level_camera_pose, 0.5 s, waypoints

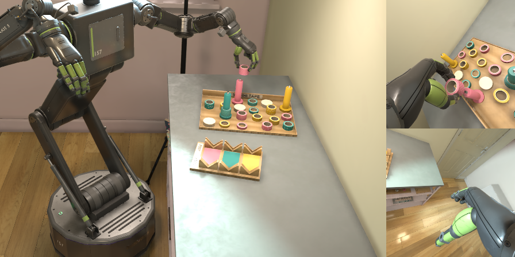R -308 668 1200, 0 100 0, 75 0 -66, 96, tips 15 -12 123, 21 106 124, 4 106 125, -13 107 122, -28 104 102. L 265 899 1817, 1 100 0, -93 1 36, 35, tips 15 -22 124, 24 -71 125, 6 -73 125, -10 -42 56, -22 -42 51. Base. Camera 1081, 3 56 83, 100 -5 0
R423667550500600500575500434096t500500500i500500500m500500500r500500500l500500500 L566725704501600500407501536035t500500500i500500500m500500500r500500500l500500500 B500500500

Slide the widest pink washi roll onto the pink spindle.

L563732703501600500407501536020t501488498i499505499m500506498
